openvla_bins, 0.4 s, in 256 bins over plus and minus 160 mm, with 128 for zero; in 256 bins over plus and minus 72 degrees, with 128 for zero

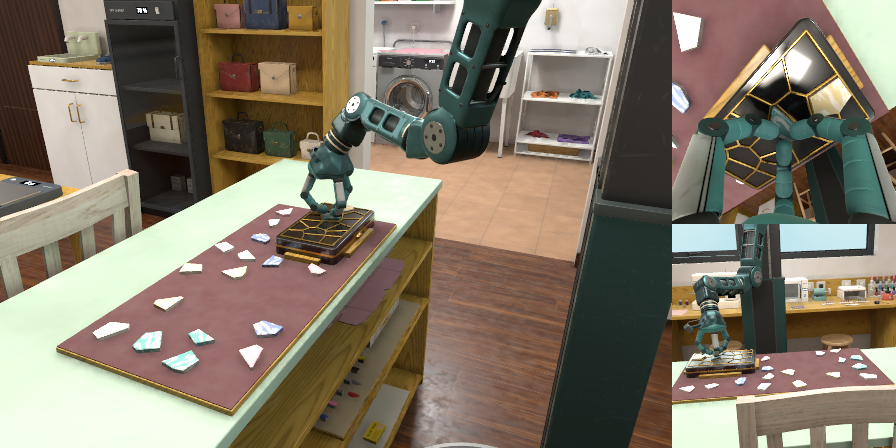R -11 -23 1170, 0 92 40, 99 6 -14, 15, tips 0 -16 136, 14 8 136, -13 8 136. Base. Camera 506, 0 -92 -40

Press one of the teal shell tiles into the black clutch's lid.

128 130 129 128 128 128 16 128 131 129 125 126 127 131 127 127 128 128 128
